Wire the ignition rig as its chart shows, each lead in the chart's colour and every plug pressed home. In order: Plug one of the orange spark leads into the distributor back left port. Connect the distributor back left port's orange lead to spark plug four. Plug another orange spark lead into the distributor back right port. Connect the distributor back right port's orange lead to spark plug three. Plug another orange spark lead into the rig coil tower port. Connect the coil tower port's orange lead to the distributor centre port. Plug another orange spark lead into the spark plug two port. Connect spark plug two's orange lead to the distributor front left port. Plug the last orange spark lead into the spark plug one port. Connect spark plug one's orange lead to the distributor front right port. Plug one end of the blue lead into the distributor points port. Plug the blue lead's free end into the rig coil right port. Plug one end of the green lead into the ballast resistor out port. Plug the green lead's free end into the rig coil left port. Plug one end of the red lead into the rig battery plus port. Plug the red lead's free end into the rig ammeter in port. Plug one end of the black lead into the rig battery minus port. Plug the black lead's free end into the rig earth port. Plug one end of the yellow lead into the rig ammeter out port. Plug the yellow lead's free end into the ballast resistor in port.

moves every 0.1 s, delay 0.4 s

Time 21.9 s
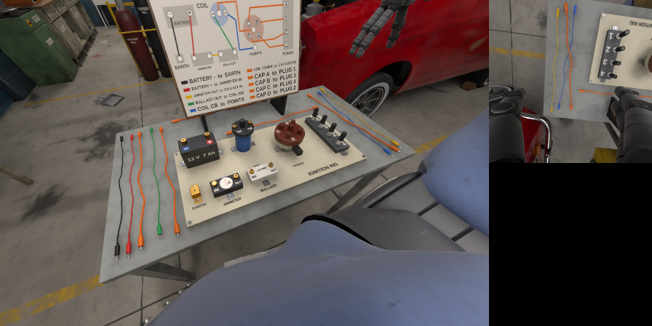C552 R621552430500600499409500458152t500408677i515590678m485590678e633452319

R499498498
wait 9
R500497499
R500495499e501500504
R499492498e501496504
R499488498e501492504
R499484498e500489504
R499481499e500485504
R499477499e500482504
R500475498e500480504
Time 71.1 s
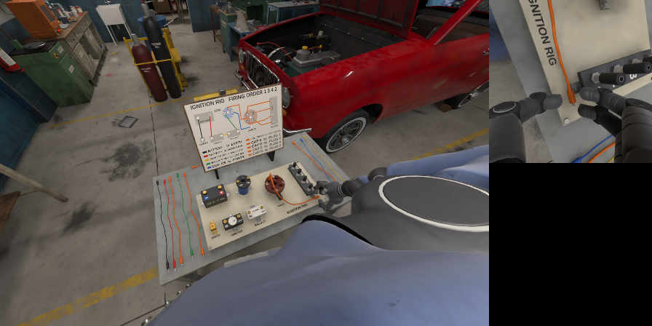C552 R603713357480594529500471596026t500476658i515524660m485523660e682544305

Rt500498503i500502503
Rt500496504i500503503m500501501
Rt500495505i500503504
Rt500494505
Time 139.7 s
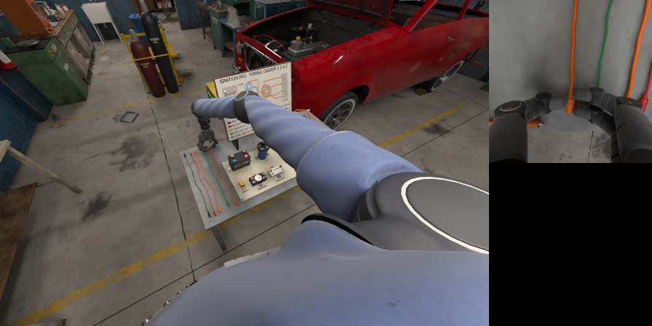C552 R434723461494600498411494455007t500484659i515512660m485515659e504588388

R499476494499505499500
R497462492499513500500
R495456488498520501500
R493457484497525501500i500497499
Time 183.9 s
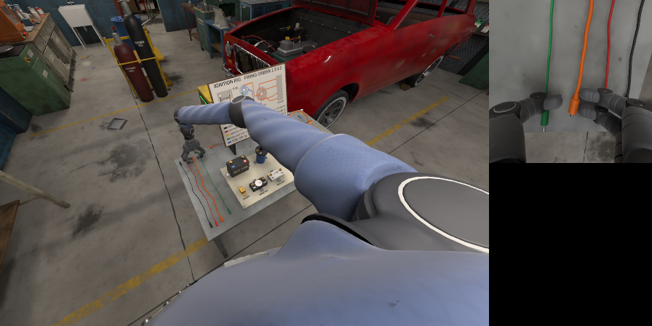C552 R413723436497600496414495449024t500476658i515523660m485523660e498592385

hold
hold
hold
Rm500501501
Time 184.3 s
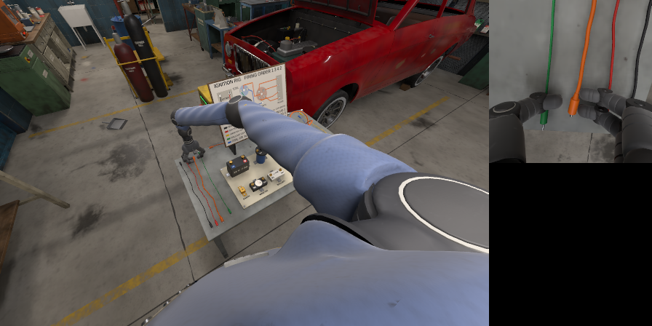C552 R414724437500600500414500449025t500476658i515523659m485523660e497591385

Ri500500501
R500503498t500503502i500495501m500496501
R498501496t500504501
R496501494t500504500i500495500m500495500
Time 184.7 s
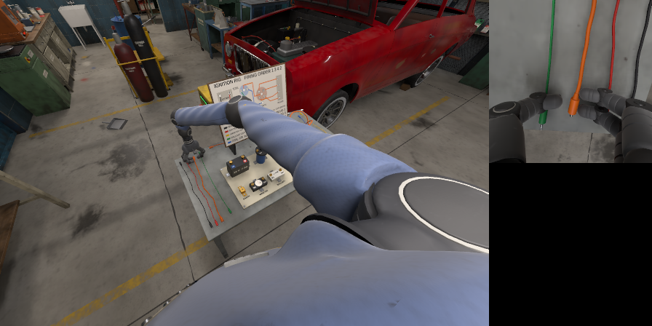C552 R414724437500600500414500449025t500476658i515523660m485523660e497591385

R496501494t500504500i500495500m500495500
Rt500503500i500495500m500495500
Rt500503500i500495500m500495500
Rt500503500i500495500m500495500
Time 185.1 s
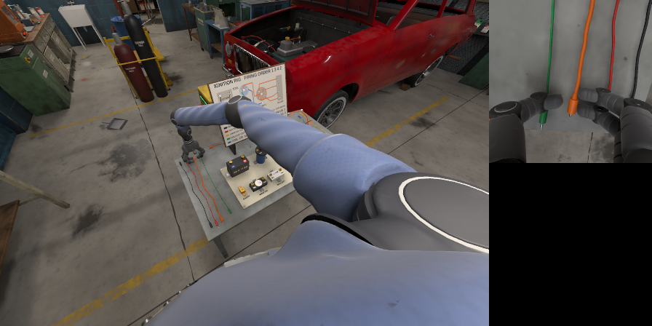C552 R413723437500600500414500449020t500477659i515520660m485520660e496591385

Rt500499500i500495500m500500501
Ri500495500m500501500
Rt500503499i500498499m500498499
Rt500507497i500497498m500495498
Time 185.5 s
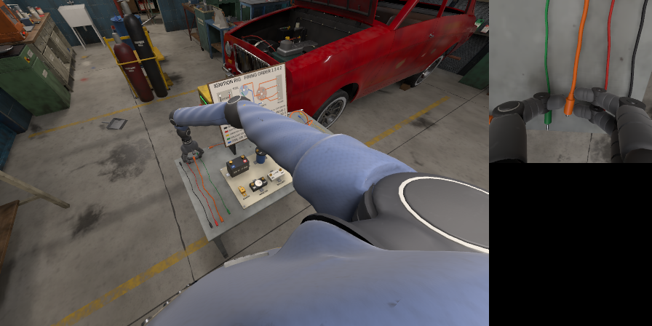C552 R412723436500600500414500449011t500481659i515514660m485515660e496591384

Rt500510496i500495497m500492497
Rt500509496i500494497
hold
hold
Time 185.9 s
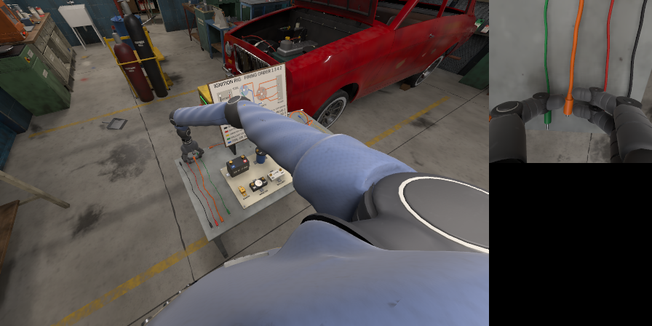C552 R412723436500600500414500449010t500480659i515511660m485514660e496591384

Rm500492497
hold
hold
R503489496500502500500t500510495i500492496m500491496
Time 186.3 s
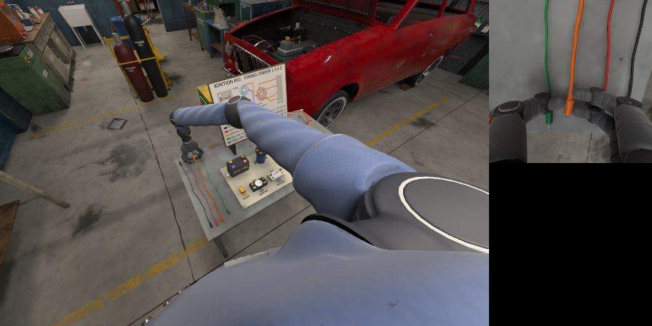C552 R412724435500600500414500449007t500483658i515511660m485513660e496591384

R507476493499505501500t500515491i500488493m500487493
R516465487498511503500t500516490i500487492m500486492
R525462480497516504500
R531464476496520505500t500516491e563492520
R533467473495522505500
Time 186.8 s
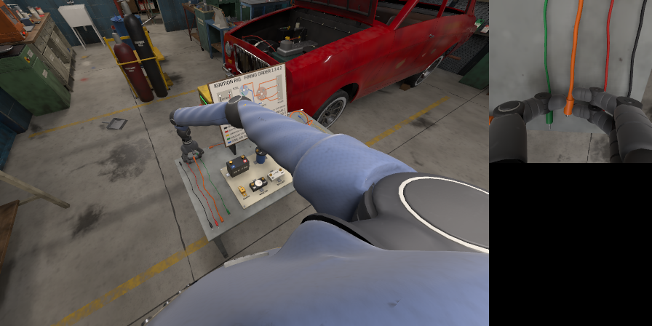C552 R413722435500600500414500449007t500483658i515512660m485513660e498591385

R536472473495523505500m500485492
R537476473494523506500
R539478473494523506500
R540479473495522506500
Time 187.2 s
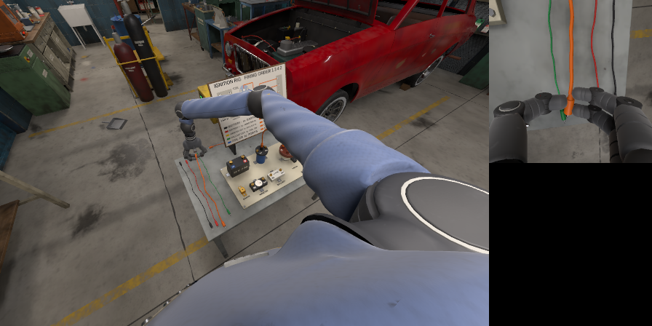C552 R421708428494600498405494468006t500484657i515511660m485513660e521585394

R541480473495522506500e569505494
R543481474494522507500e570503491
R545483475493521507500
R547485477493519507500
